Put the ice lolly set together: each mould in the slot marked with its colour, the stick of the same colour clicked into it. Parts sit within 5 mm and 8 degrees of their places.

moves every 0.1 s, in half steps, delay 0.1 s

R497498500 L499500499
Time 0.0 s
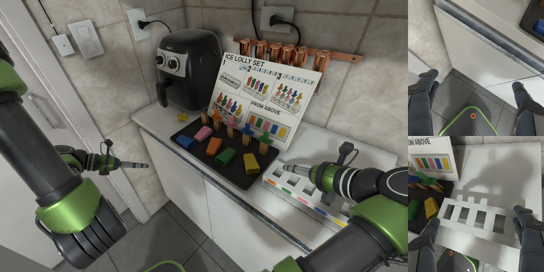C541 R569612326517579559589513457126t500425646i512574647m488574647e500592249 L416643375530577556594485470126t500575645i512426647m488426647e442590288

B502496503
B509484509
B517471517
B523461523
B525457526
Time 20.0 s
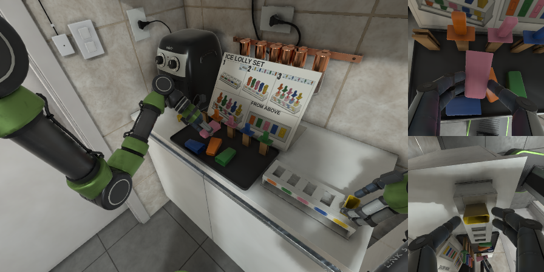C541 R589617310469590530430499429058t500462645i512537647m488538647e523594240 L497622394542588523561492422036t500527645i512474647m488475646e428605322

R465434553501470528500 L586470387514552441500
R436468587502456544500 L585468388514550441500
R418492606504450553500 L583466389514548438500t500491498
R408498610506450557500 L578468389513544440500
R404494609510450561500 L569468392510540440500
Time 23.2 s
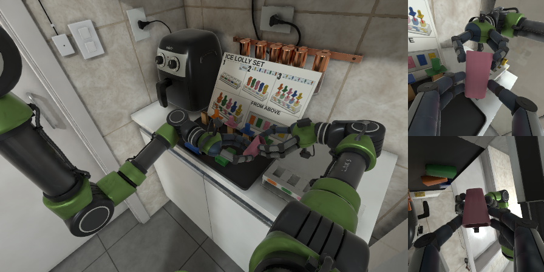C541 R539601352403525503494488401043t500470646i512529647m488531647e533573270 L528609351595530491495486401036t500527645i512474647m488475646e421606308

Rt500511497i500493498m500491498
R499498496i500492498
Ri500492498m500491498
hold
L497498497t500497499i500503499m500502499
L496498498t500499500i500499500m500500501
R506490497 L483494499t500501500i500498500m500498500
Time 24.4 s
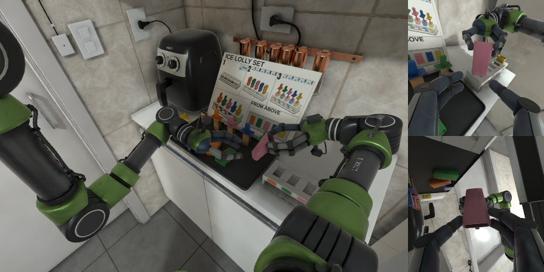C541 R546599349406533508486485402041t500471645i512529647m488530646e534573268 L518607353594533493498485401047t500533645i512468647m488470647e419605305

R588516418486554443500 L438506551471454548500
R588508415487558441500 L453514556466446552500
R582502418490560444500 L458516557463440552500
R575502422494556449500 L458516557464438549500
R557508435498546459500 L456514553462436548500
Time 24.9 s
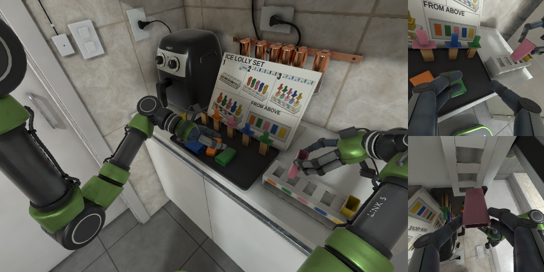C541 R565602334435567535445490417041t500471645i512529647m488530646e527588251 L506609365577562511537470412049t500533645i512467647m488468647e418605301

R536518456499530472500 L455514552461434543500
R518522475 L454512550461432541500
R506518489499506493500 L454512547463430536500
R502510496 L454512547464428535500
L457512545464426532500
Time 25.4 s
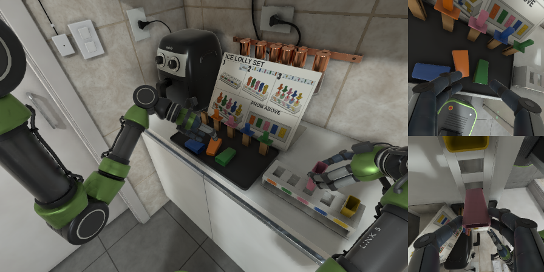C541 R572606327454577545430500428041t500471645i512529647m488530646e519595243 L496613376547586520580468449049t500533645i512467647m488468647e419605303

L457512542465424529500
L458510540466424528500
L458508540469422525500
L458506540469420523500
L460506539472418520500
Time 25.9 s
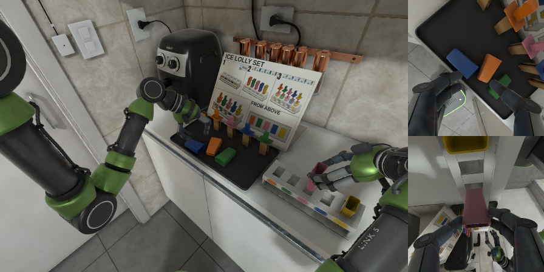C541 R571606327454577545430500428041t500471645i512529647m488530646e519595243 L487616385517597514598482505049t500533645i512467647m488468647e422606309

L463506539475418517500
L466512537478420514500
L469522534484424512500
L475534528488438508500
L484538518494460505500
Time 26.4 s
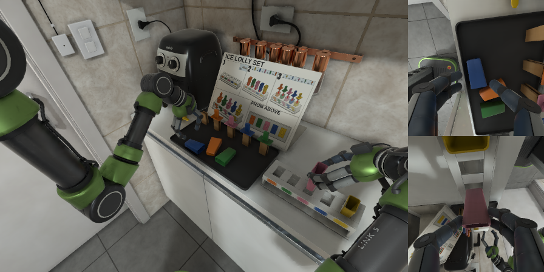C541 R571606327454577545430500428041t500471645i512529647m488530646e519595243 L479619393502600502580498559049t500533645i512467647m488468647e426605316

L491534508497480503500
L494522500
L496512498501496501500
hold
L499500499
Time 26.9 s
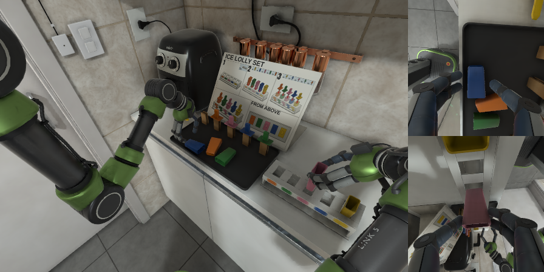C541 R571606327454577545430500428041t500471645i512529647m488530646e519595243 L478625394500600500572500570049t500533645i512467647m488468647e425605315

hold
hold
R500504500 L500522500
R501512499500498500500 L499546501
R501526499 L497558500
R500540497 L497552500
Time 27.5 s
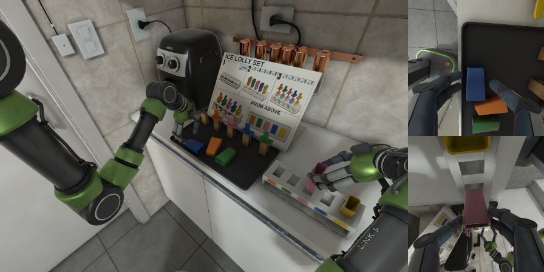C541 R572607327454577544431500428041t500471645i512529647m488530646e519595243 L478628395500600500572500570049t500533645i512467647m488468647e425606314

R499552499 L497534500
R497558497 L499520499
R499554499
R499546499
R499536499
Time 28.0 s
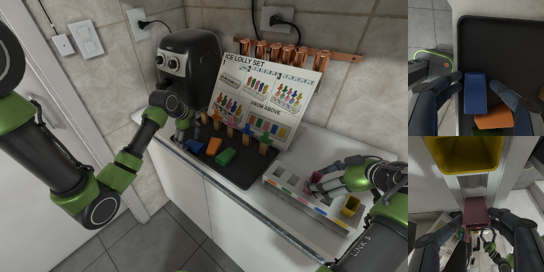C541 R572617327453577544431500427041t500471645i512529647m488530646e517596242 L478634395499600500572500570049t500533645i512467647m488468646e424606312

R499524499
R499514499
Lm500499500
hold
hold
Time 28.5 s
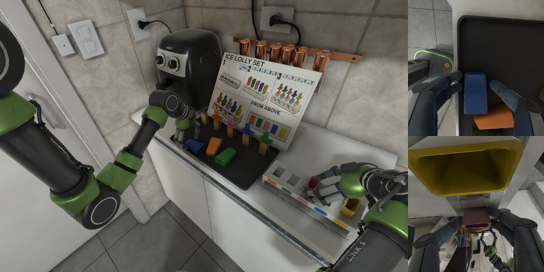C541 R572622327453577544431500428041t500471645i512529646m488530646e516597241 L478634395499600500572501570049t500533645i512467647m488468646e424606312

R500500500
Lm500498501
hold
R499500499
Rt500506499i500495499m500495499 L499504499t500495500i500505500m500504500
Rt500501500i500499500m500499500 L499502499m500505500
Rt500499500i500501500m500501500 L499500499t500495500i500505500
Rt500498500i500503500m500502500 Lt500495500i500505500m500505500
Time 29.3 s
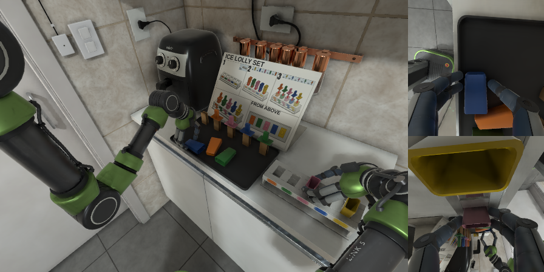C541 R572622327454577544431500428042t500470645i512529647m488530646e516597241 L478635395499600500572501570042t500529645i512470647m488470646e424606312

R500492497t500497500i500504500m500504500 L499496499t500495500i500505500m500505500
R503476492t500493500i500507500m500506500 Lt500495500i500505500m500505500
R508454488t500487500i500513500m500511500 Lt500499500i500501500m500501500
R513426485t500489500i500510500 Lt500495498i500503499m500503499
R502416490508498500500 Lt500491497i500506498m500506498
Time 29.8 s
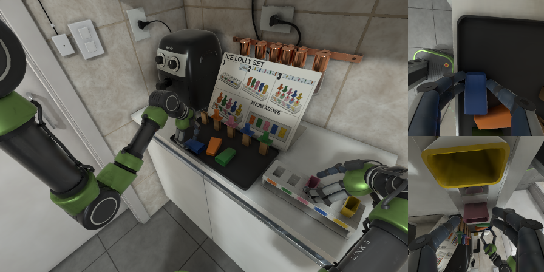C541 R573616326454577544431500428065t500458646i512541647m488540647e518596241 L478634395500600500572500570036t500526646i512473647m488474647e424606312

R469430507524496500500 Lt500490497i500508498m500507498
R429458523541494501500 Lt500490497m500508498
R396486537555496501500 Li500508498
R380500544564498502500 L497490497
R372498543566504502500 L497470497t500491498
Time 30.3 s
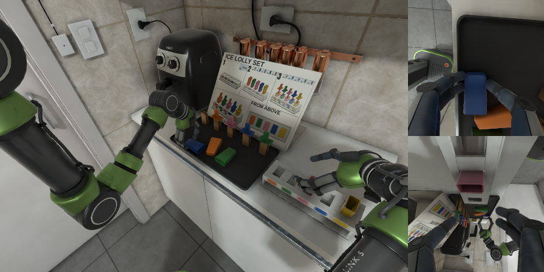C541 R562607330452565559433517428070t500456645i512543646m488543646e512599238 L478634395499600500572500570034t500525645i512473647m488474647e423606312

R376494539564508502500 L506448495499502496500
R386492538554510503500 L526430484496510487500
R405496535541510503500 L553432469493520477500
R433502531525508504500 L582456447489530461500
R459506523 L604480433485534451500
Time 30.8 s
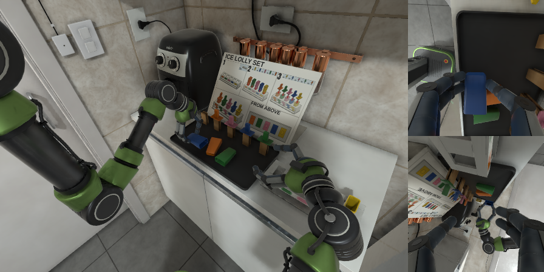C541 R539606339456538581430541442070t500456645i512543646m488543646e491605226 L483624392508600498576496565034t500525645i512474647m488474647e425605314

R479506516 L617492424482534441500
L621490420480532437500
L621486420478528434500
L619482419476524435500
L610480422476520438500
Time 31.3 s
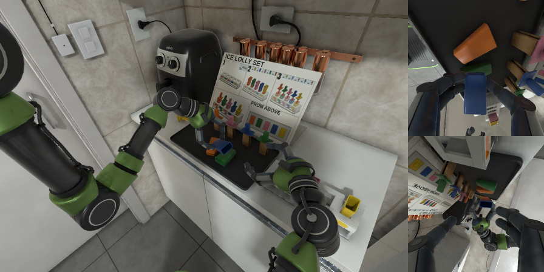C541 R536607342456535583428542444070t500456645i512543646m488543646e489605224 L508621376544588480582470549034t500525645i512474647m488474647e423606311

L595482432477516445500
L572486448481510458500
L548492464486506472500
L527496479491502484500
hold
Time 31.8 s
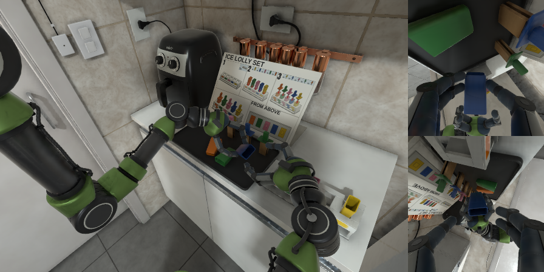C541 R536607342456535583428542444070t500456645i512543646m488543646e489605224 L525618364565567464575452547034t500525645i512474647m488474647e422606310

L503498494499500496500
L500498497500500497500
hold
hold
hold
R486510518506498500500t500505500i500495500m500495500
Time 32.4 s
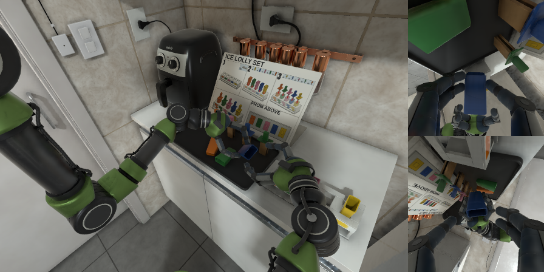C541 R536606342456535583428542444070t500456645i512543646m488543646e489605224 L526618364567565463573451547034t500525645i512474647m488474647e422606310

R477518534510498499500
R471522545t500505500i500495500m500495500
R475518541t500505500i500495500m500495500
R482512527t500505500i500495500m500495500
R489506515t500505500i500495500m500495500
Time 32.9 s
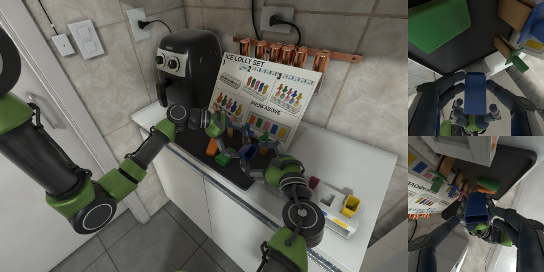C541 R532609349456531584429545446059t500462646i512537646m488537647e490605226 L526618364567565463573451547034t500525645i512474647m488474647e422606310

Rt500505500i500495500m500495500
Rt500505500i500495500m500495500
Rt500505500i500495500m500495500
Rt500505500i500495500m500495500
Rt500501500i500495500m500501500
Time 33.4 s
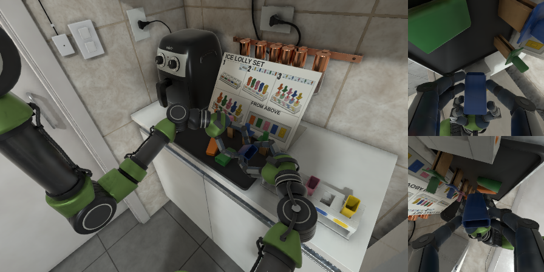C541 R531610351456531584429545446043t500469646i512529647m488530647e490605226 L526618364567565463573451547034t500525645i512474647m488474646e422606310

Rt500503499i500498499m500497499
Rt500507498i500496499m500494499
Rt500511497i500493498m500491498
Lt500496499i500504499m500504499
Ri500492499 L497498500t500499500i500500501m500501500
R502492490 L490490504t500501500i500498500m500498500
R507480475 L477478510t500503500i500497500m500497500
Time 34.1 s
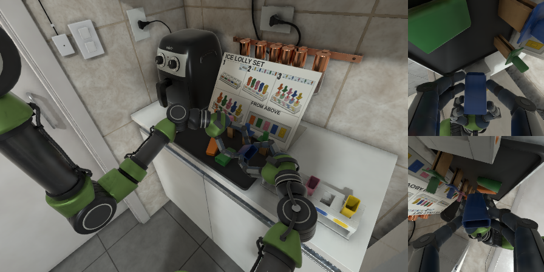C541 R531610351456531584429545446041t500471645i512529647m488530646e490605227 L526618364567565463573451547036t500526645i512473647m488473647e422606310

R528468459495498494500 L458464519503502503500t500504500i500496500m500496500
R558464445484494488500 L440448530507504505500t500509500i500492500m500492500
R588464439470492482500 L435456535519512512500t500513500i500488500m500488500
R612466436459494478500 L440480532537522523500t500511500
R625466435450498478500 L453510529551532535500t500507500
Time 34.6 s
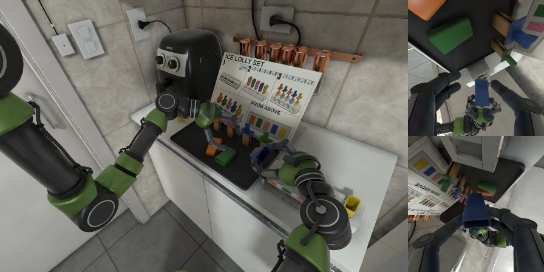C541 R541605342456543579434544439041t500471645i512529647m488530646e492605227 L516610369563569465576451541057t500537645i512463647m488463647e423606311

R629460434446502479500 L463526525558536540500
R628460433439506480500 L468530524559540541500
R627464431431510484500 L465528524559542541500
R615484431428514489500 L462522524557544542500
R598508435428518495500 L459516526557546542500
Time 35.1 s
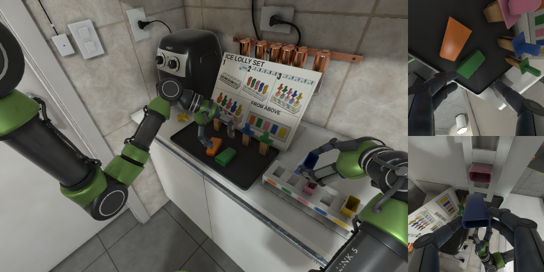C541 R568599328465576555437524426041t500471645i512529647m488530646e510599238 L508616375534593486594466501065t500542645i512459647m488459647e427605317

R571528447441518500500 L462518526553546541500
R541536465459512499500 L465528527548542538500
R518534481 L473536521535532530500
R505522493490502498500 L482538516523520520500
R500512497 L491532508
